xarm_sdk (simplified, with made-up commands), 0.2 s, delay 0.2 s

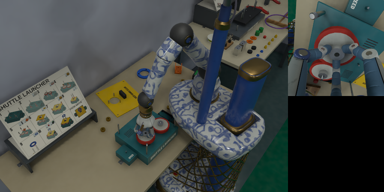R 103 371 884, 0 -1 -100, 100 5 0, 24, tips 0 -18 146, 17 12 146, -18 11 146. Base. Camera -585 929 2022, 56 -44 -70, -62 -78 0
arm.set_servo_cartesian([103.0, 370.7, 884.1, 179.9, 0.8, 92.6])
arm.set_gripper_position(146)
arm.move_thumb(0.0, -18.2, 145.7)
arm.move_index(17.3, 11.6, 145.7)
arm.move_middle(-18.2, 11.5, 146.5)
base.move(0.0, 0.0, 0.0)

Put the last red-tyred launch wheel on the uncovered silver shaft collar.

arm.set_servo_cartesian([102.7, 371.0, 874.5, 179.8, 0.7, 92.6])
arm.set_gripper_position(57)
arm.move_thumb(-1.0, -5.2, 139.7)
arm.move_index(-2.7, 3.6, 135.7)
arm.move_middle(3.3, 1.2, 134.5)
base.move(0.1, 0.0, 0.0)
